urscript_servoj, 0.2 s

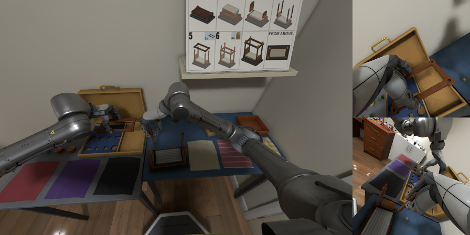R joints 49 22 -43 123 67 -84 5, 479 85 186, -8 7 -99, 9 99 6, 4, tips 17 39 134, 25 59 136, 7 60 135, -11 46 61. L joints 30 66 -33 136 43 -80 66, 561 277 183, 0 -11 -99, -100 1 0, 82, tips 10 0 133, 25 -98 136, 7 -99 135, -12 -98 131. Torso joints 712. Base. Head -4 45. Camera 137 -3 633, 70 -5 -71, -7 -100 0
servoj([0.8627, 0.3880, -0.7547, 2.1422, 1.1686, -1.4582, 0.0864]) # right
rq_move(245) # right
set_thumb([0.017, 0.039, 0.134]) # right
set_index([0.025, 0.059, 0.136]) # right
set_middle([0.007, 0.060, 0.135]) # right
set_ring([-0.011, 0.046, 0.061]) # right
servoj([0.5183, 1.1512, -0.5820, 2.3702, 0.7489, -1.3921, 1.1581]) # left
rq_move(54) # left
set_thumb([0.010, 0.000, 0.133]) # left
set_index([0.025, -0.098, 0.136]) # left
set_middle([0.007, -0.099, 0.135]) # left
set_ring([-0.012, -0.098, 0.131]) # left
set_torso([0.712])
set_base([0.000, 0.000, 0.0000])
set_head([-0.0688, 0.7848])

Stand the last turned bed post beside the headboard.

servoj([0.8401, 0.3642, -0.7939, 2.1233, 1.1131, -1.4286, 0.0769]) # right
rq_move(255) # right
set_thumb([0.016, 0.046, 0.132]) # right
set_index([0.025, 0.055, 0.134]) # right
set_middle([0.006, 0.056, 0.134]) # right
set_ring([-0.011, 0.047, 0.061]) # right
rq_move(91) # left
set_thumb([0.009, -0.013, 0.134]) # left
set_index([0.025, -0.091, 0.136]) # left
set_middle([0.006, -0.097, 0.135]) # left
set_ring([-0.012, -0.096, 0.131]) # left
set_base([0.000, 0.000, 0.0003])
